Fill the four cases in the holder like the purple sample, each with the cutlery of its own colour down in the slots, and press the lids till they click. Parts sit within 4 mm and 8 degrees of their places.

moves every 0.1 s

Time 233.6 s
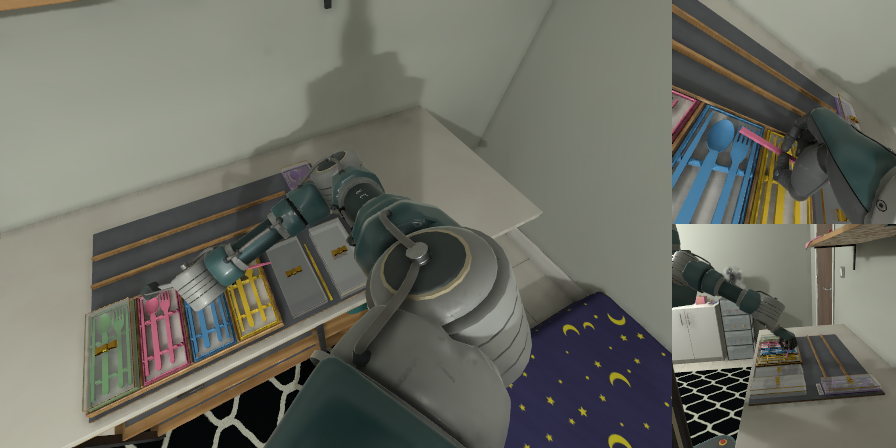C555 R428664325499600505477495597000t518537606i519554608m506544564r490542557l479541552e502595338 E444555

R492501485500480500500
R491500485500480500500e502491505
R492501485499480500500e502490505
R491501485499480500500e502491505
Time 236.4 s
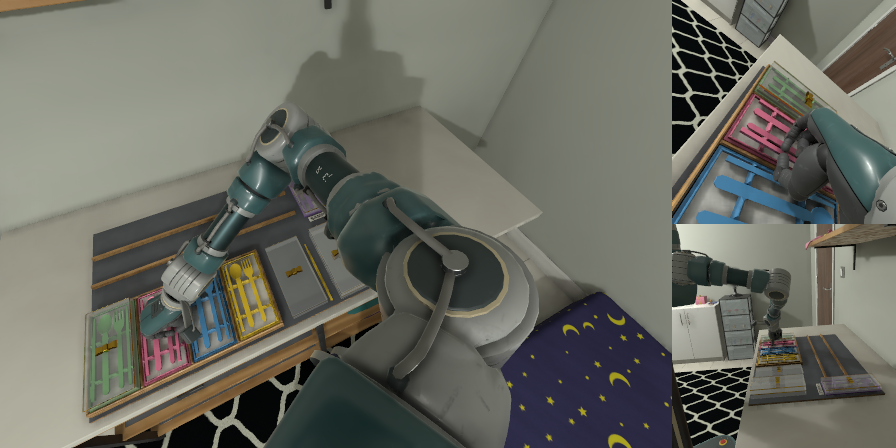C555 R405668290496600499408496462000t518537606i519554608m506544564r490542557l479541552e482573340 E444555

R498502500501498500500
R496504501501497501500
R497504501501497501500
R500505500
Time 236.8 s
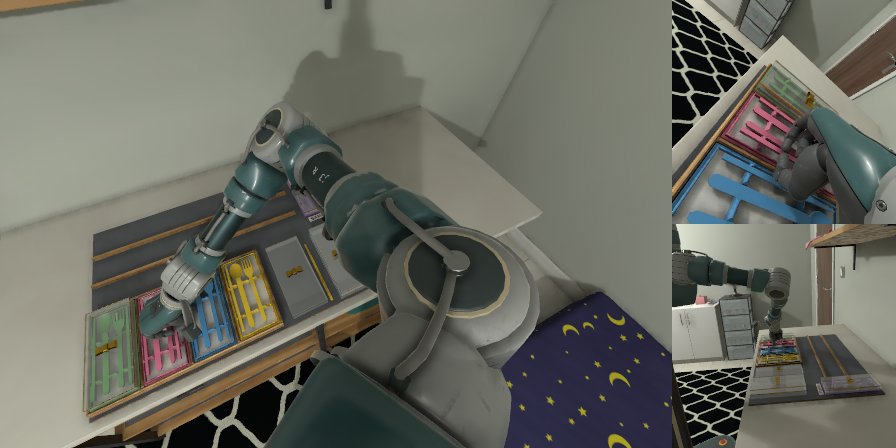C555 R404669291496600500409496459000t518537606i519554608m506544564r490542557l479541552e481573339 E444555

R500506500
R501507498
hold
hold
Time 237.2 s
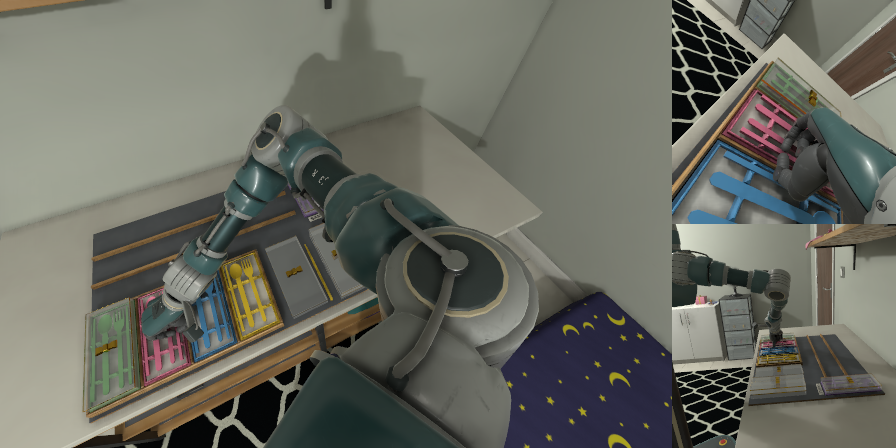C555 R404671291496600500409496459000t518537606i519554608m506544564r490542557l479541552e480574338 E444555

R500501499
hold
Rt500503499i500497499
Rt500501500i500499500
Rt500499500i500501500
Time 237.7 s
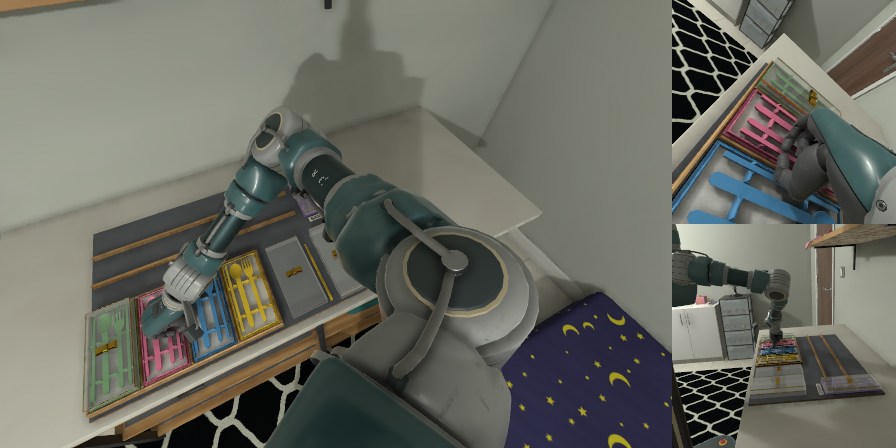C555 R404671291496600500409496459000t517537607i519554608m506544564r490542557l479541552e480574338 E444555

Rt500498500
Rt500498500i500502500
Rt500497500i500503500
Rt500497500i499506500m500500502r500500501l500500501
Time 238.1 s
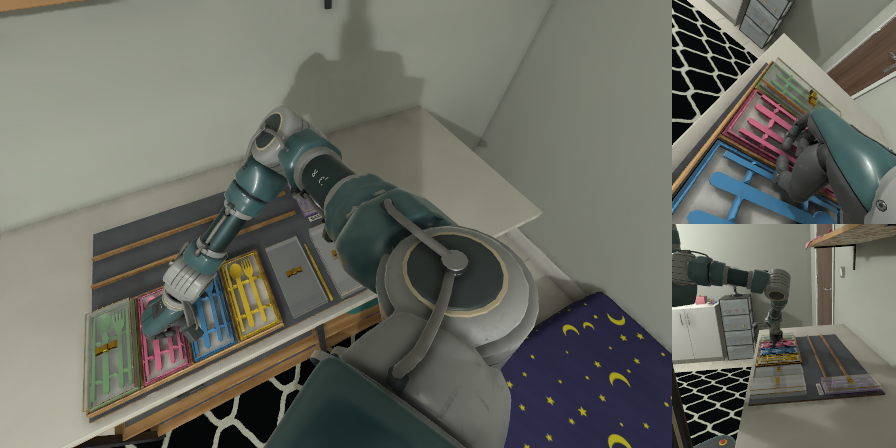C555 R404671291496600500409496459002t517534606i519557608m506544564r490542558l478541552e480574338 E444555

Rt500499500
Ri499505500
hold
R500499499i499505501
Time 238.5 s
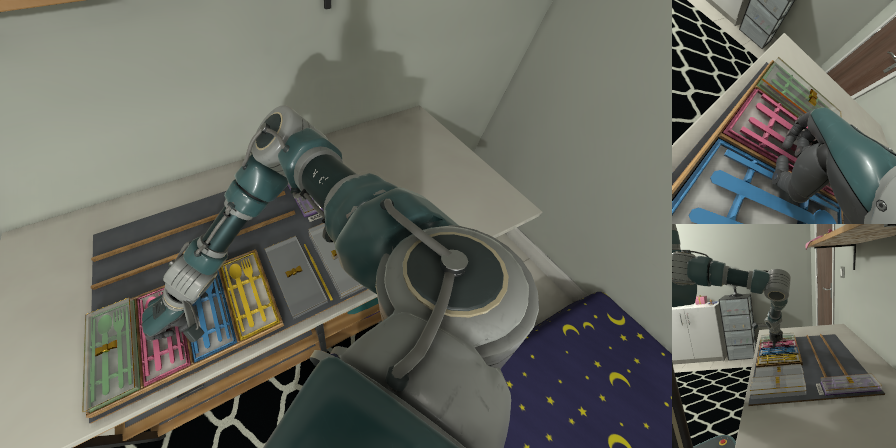C555 R404671291496600500409496459003t517533606i519559606m506544566r490542559l478541553e480574338 E444555

R501493500500502500500i500505502
R505486502500505500500
R515485507500511499500
R526488512500516499500i499499500m500499503r500499503l500500502e538505515
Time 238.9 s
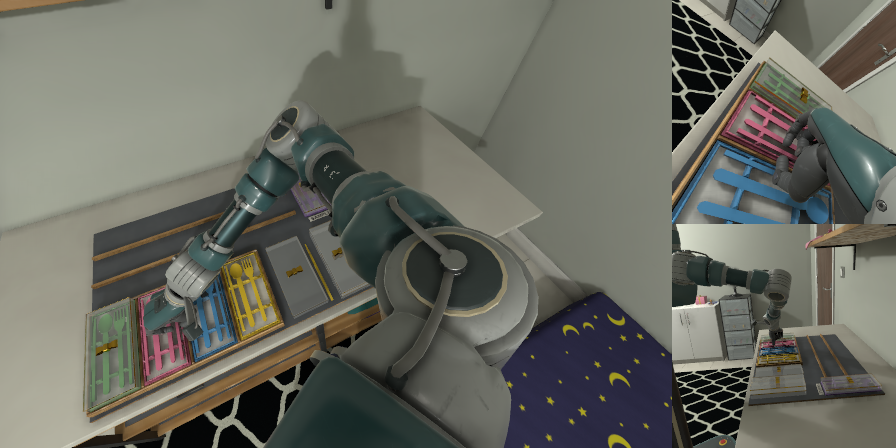C555 R409666293497600500405497468006t517533606i519564608m506544566r490542559l478541553e486574341 E444555

R532492516500519499500i499498500m500499505r500499505e544509514
R531494517500520500500i500498500m500500506l501498503e543509511
R531496517500521500500m500500505r500500504l501498503
R530497516500521500500m500500502r500500502l500500502
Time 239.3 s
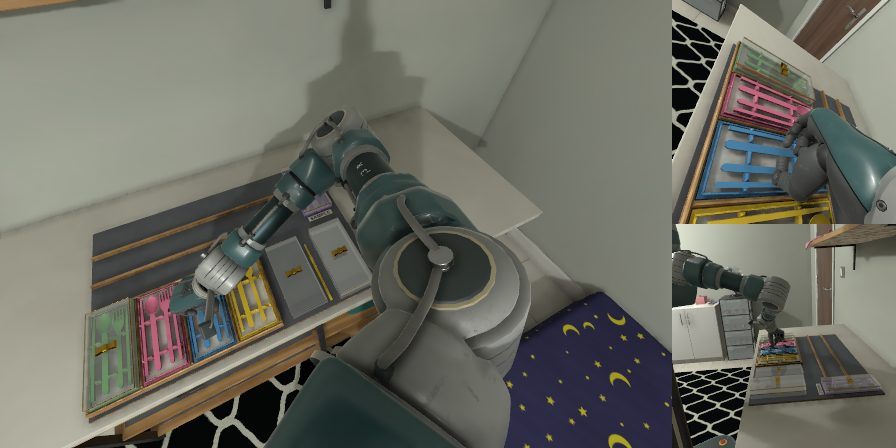C555 R421663300497600501400497497004t517533607i518562608m506543573r490540564l478539557e503578346 E444555

R531497516500520499500m500500502r500500502l500500502
R531498516500520499500
R531498517500520499500
R531499516500520499500l501500501e528498501
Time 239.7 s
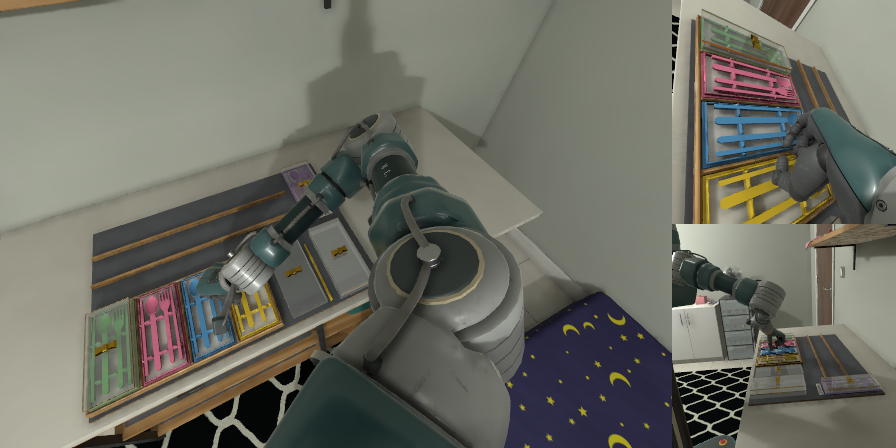C555 R433662308498600501403498525004t517533606i518562608m506543574r490540566l478539559e517581346 E444555

R531499516500520499500e526495501
R530500516500520499500e525496500
R530500517500520499500e525495500
R531500517500520500500e524494499
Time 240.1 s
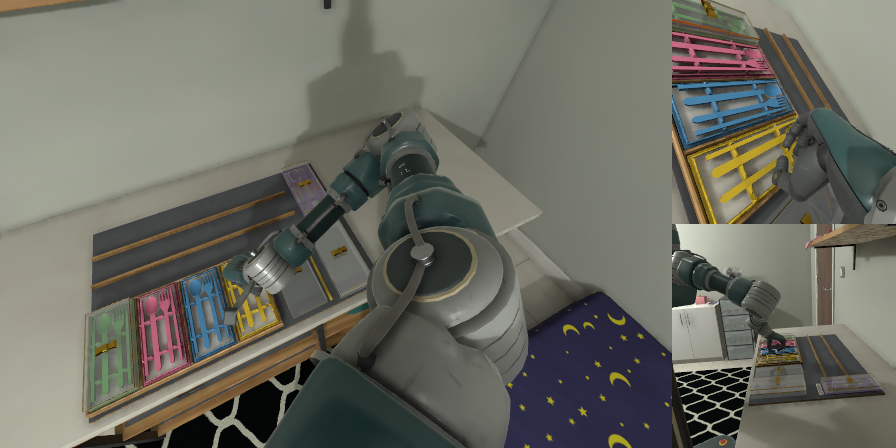C555 R446661315499600501414499551004t517533606i518562608m506543574r490540566l479540559e527580346 E444555

R531501516500520500500
R531502516500520499500
R531501516500521499500
R531501516500521499500
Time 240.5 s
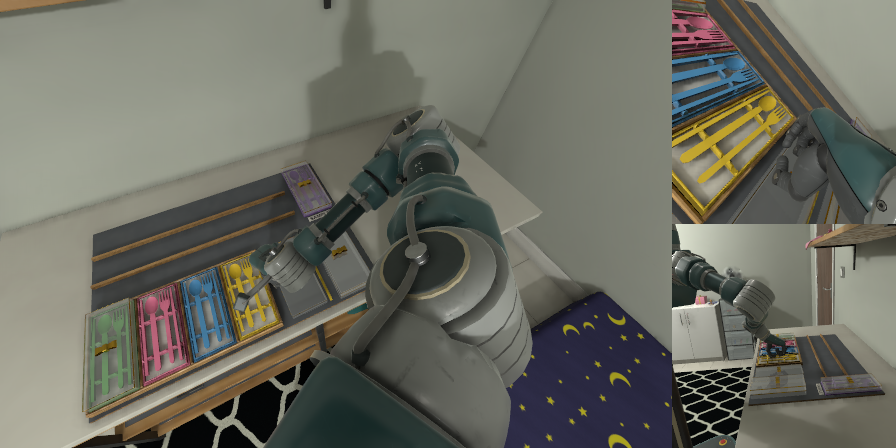C555 R458661322499600501432499574004t517533606i518562608m506543574r490540566l479540559e536579346 E444555

R530503516500520500500
R529504516500519500500
R524506513500516500500
R518506509500512499500
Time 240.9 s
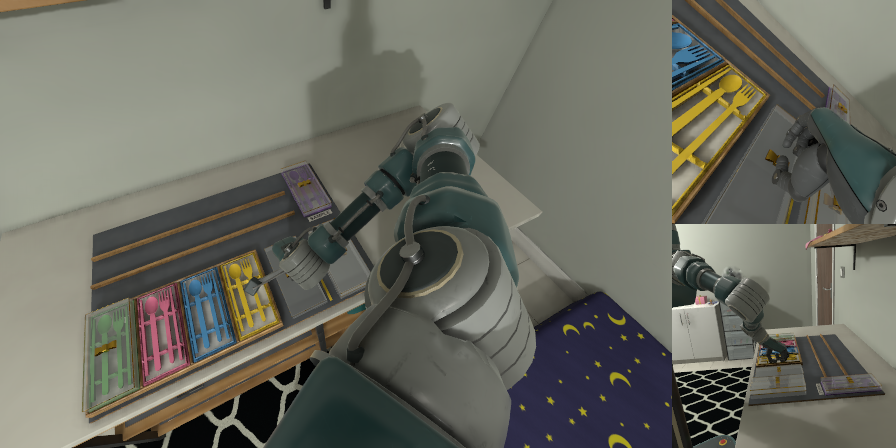C555 R469663328499600500452500588004t517533606i518562608m506543574r490540566l479540559e542577344 E444555

R510505504500507499500
hold
hold
R500501499
R501502499t500497500i499502500
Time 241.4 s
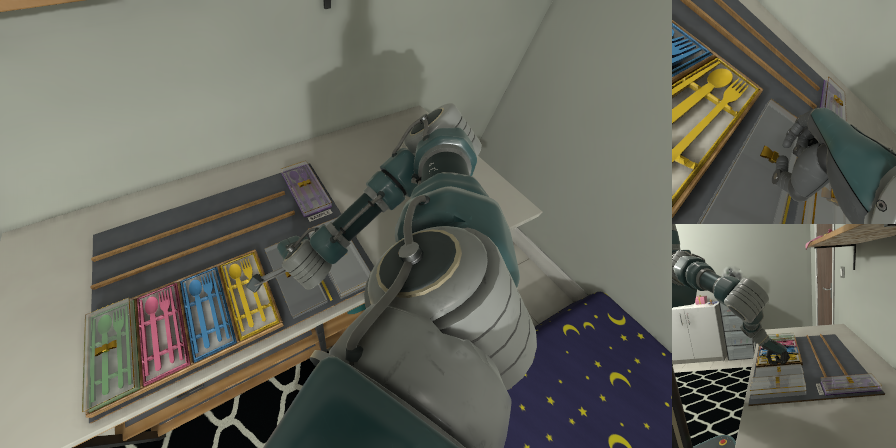C555 R470664329500600500456500590004t517533606i518562608m506543574r490540566l479540559e543577344 E444555

R502508499500499500500t500492501i499507499
R502514500500498500500
R501518500t500495500
R501517499e496503500
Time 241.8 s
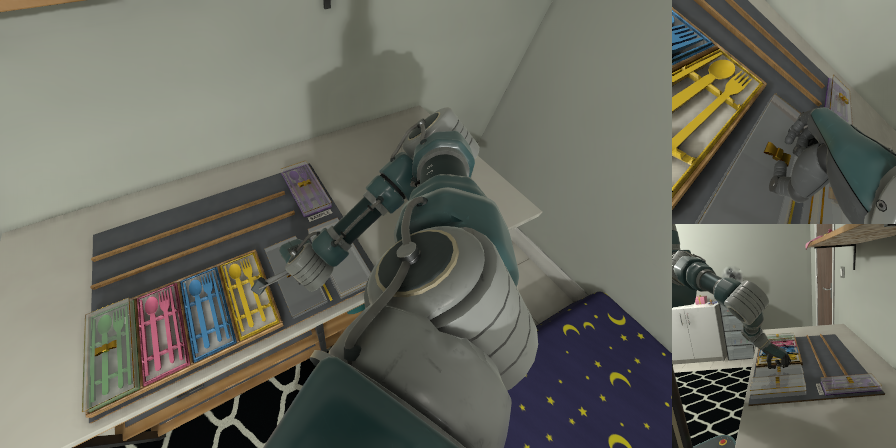C555 R471668330500600500455500589015t517526607i517568607m506543574r490540566l479540559e543578344 E444555

R500513498e496501501
R500507499
R500503499
hold
hold
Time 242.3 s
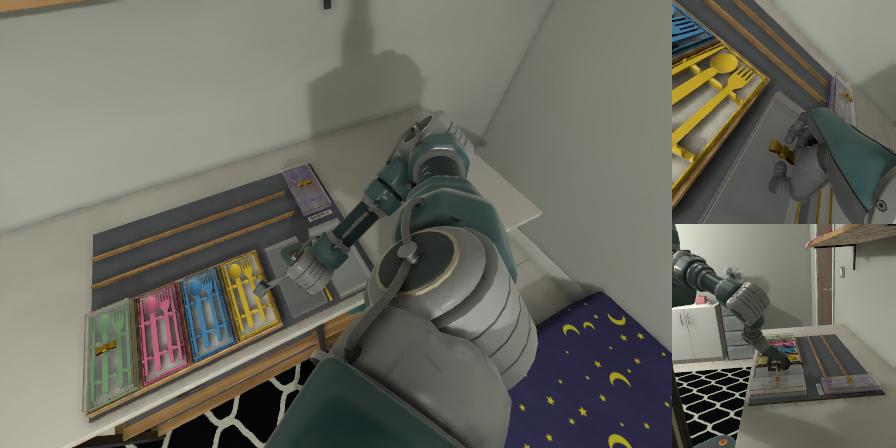C555 R471672330500600500455500589016t517525606i517568607m506543574r490540566l479540559e541580344 E444555

hold
R500503499i499500501
hold
hold
R501503499
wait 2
Rt500505500i500496501
hold
Ri500495501
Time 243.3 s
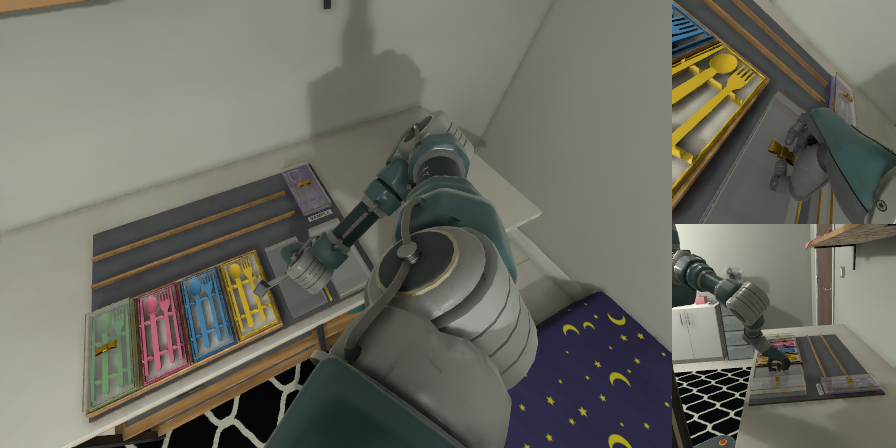C555 R471672330500600500455500589011t517528607i517566607m506543574r490540566l479540559e541580344 E444555

Ri500495501
R501503497
Rt500497500i501495500
Ri501495500
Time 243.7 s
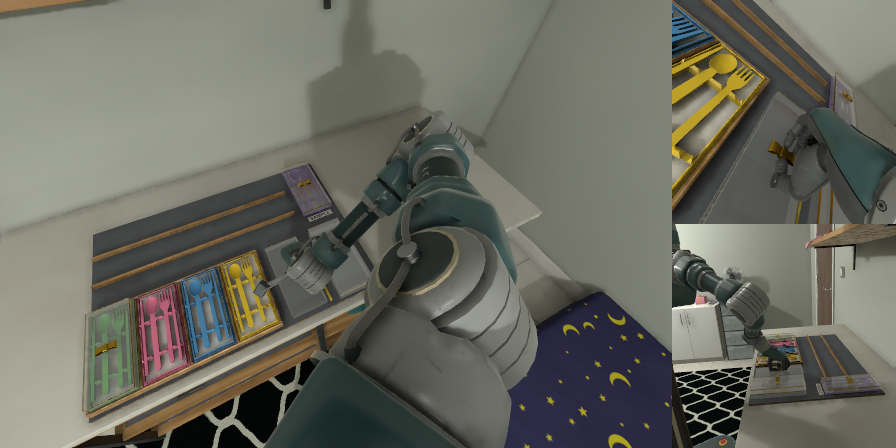C555 R471672330500600500455500589008t517529607i518562608m506543574r490540566l479540559e541580344 E444555

Ri501495500
Ri500496501
Ri500496501
Rt500502499i500499499m500500499
Rt500504498i500498498m500500497r500500497l500500498
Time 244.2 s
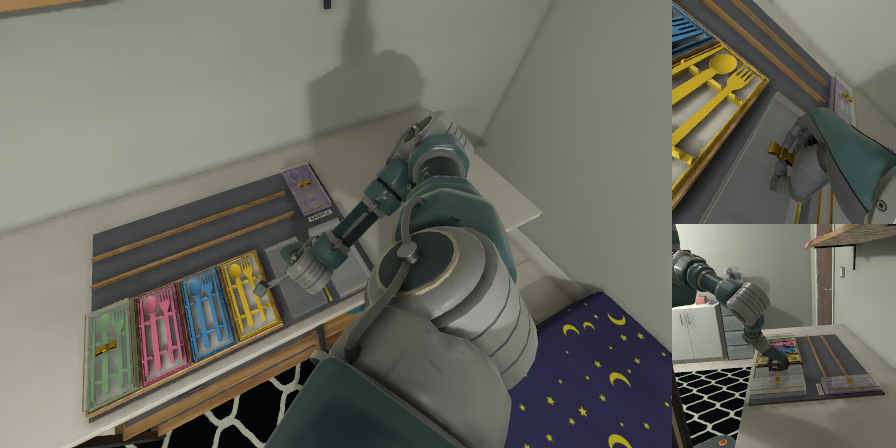C555 R471672330500600500455500589007t517528606i519557607m506543574r490540566l479540559e541580344 E444555

Rt500504499m500500497
Ri500498500m500500497r500500497l501500497
R501501498m500500497r500500497
R501498499m500500497l501500498
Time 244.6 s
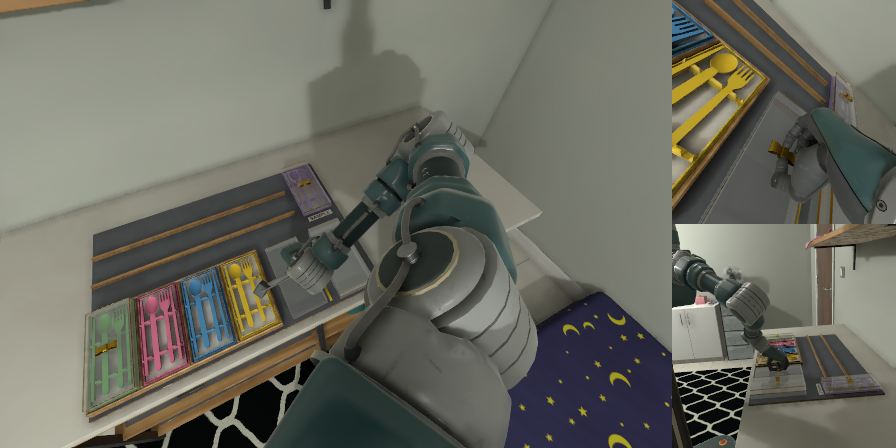C555 R471672330500600500455500589005t517530606i518558607m506543569r490540562l479540556e541580344 E444555

R500493499m500500497r500500497l500500498
R500488499t501503499i501495498m500500497l500500498
R500485498
R500482498m500501498r500501498l500501498
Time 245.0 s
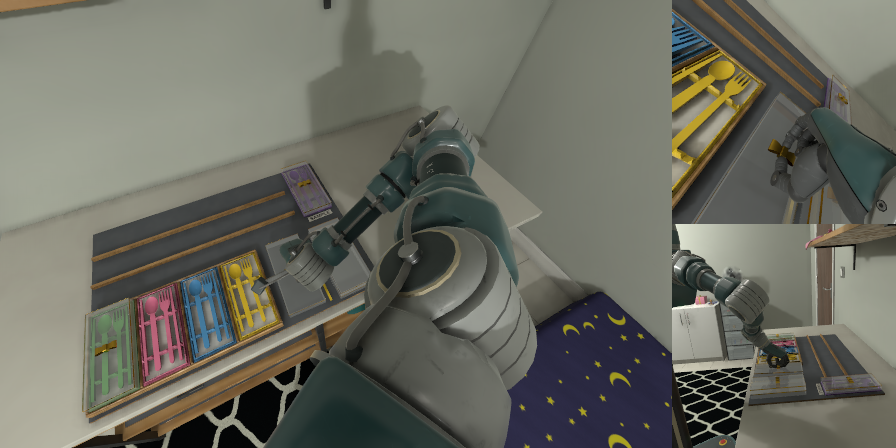C555 R471667329500600500455500589005t518531607i518558608m506544566r490540559l479540554e543578344 E444555

R500485499
R500492499
Rt499502499m500500499r500501499
R500500499
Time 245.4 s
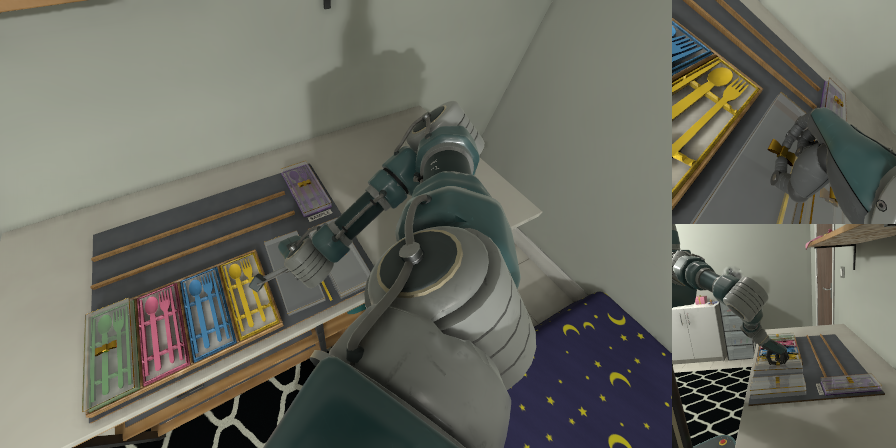C555 R471664329500600500455500589005t518531607i518558608m506544565r490541558l478541552e544576344 E444555

hold
R497498497
R492494495
R482491490500499500500
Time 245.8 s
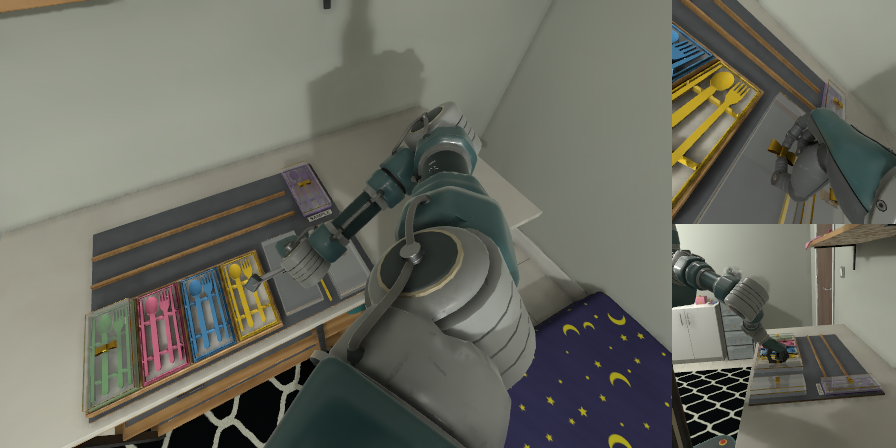C555 R469662329500600500455500589005t518532607i518558608m506544564r490542557l478541552e543576344 E444555

R471491485
R461493480501498500500e463514504
R453494477
R449496475500498500500
